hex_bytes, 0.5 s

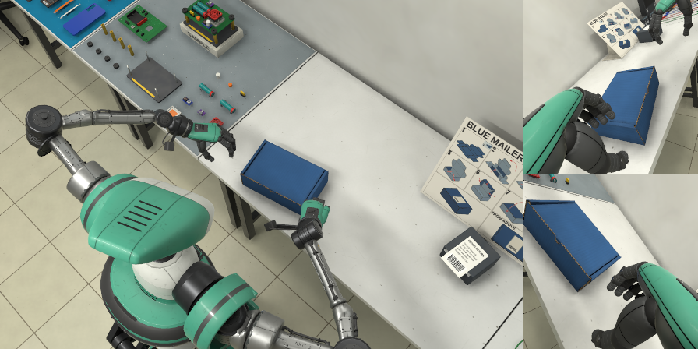R 26 1556 698, 2 100 8, 20 -8 98, 59, tips 15 10 125, 21 84 125, 4 84 125, -12 85 122, -28 87 109. L -240 1546 928, 28 94 -21, -96 26 -10, 49, tips 15 -15 124, 21 -79 125, 4 -79 125, -12 -80 122, -27 -82 109. Base. Camera 1699, -6 87 48, 100 7 0

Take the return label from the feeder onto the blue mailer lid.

8007FC7FE80080080062E8008008008008008008008008008008008008008008008058027FF8008008007A88008008008008008008008008008008008008008008006996DB800
